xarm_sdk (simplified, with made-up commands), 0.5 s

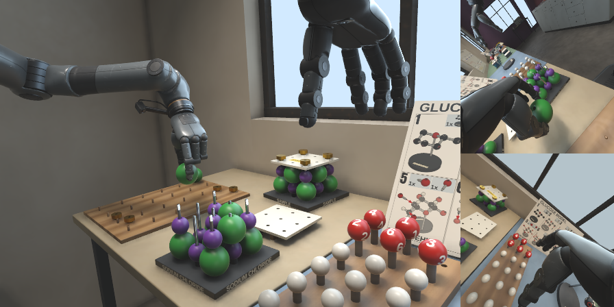R 502 -340 293, 0 0 -100, 100 0 0, 96, tips 17 -13 122, 29 106 123, 6 107 125, -18 107 121. L 527 93 141, 0 0 -100, 16 99 0, 28, tips 16 -15 123, 26 -75 125, 6 -45 63, -14 -42 57. Base. Camera 174 -570 329, 57 80 -20, 80 -59 -8
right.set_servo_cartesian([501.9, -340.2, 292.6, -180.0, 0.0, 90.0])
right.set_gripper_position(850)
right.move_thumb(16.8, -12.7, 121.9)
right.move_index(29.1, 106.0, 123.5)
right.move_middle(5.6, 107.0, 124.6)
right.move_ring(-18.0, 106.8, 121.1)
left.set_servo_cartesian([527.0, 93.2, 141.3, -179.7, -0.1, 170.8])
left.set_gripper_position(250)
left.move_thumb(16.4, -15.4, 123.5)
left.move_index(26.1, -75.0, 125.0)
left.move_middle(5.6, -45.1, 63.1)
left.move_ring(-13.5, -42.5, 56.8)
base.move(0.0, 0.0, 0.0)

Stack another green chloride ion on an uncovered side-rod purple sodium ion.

right.set_servo_cartesian([501.8, -340.1, 292.6, -180.0, 0.0, 90.0])
left.set_servo_cartesian([483.9, -11.2, 163.5, -180.0, -0.2, 153.2])
left.set_gripper_position(112)
left.move_thumb(19.3, -32.2, 121.5)
left.move_index(25.0, -58.7, 121.0)
left.move_middle(5.6, -45.1, 63.0)
left.move_ring(-13.3, -41.8, 57.5)
base.move(0.1, 0.1, 0.0)
